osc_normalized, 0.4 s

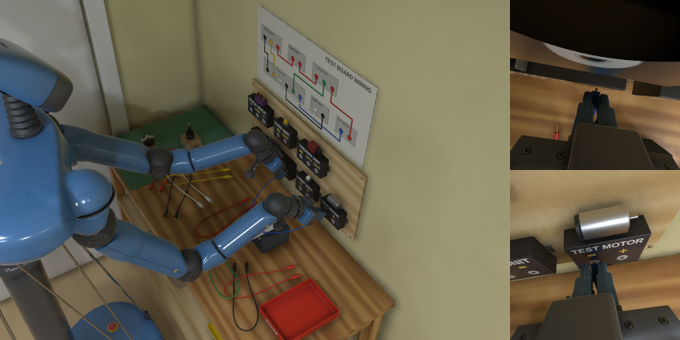R 762 -272 144, 78 0 -62, -1 -100 0, 10. L 766 -43 142, 47 0 -88, -1 -100 0, 10. Base. Camera -67 -1152 1437, 40 61 -68, 84 -54 0

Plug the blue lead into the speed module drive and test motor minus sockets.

[-0.008, 0.003, 0.036, 0.002, 0.023, 0.002, 1.00, 0.046, -0.003, -0.003, 0.000, 0.000, 0.000, 1.00, -0.003, 0.001, 0.000]
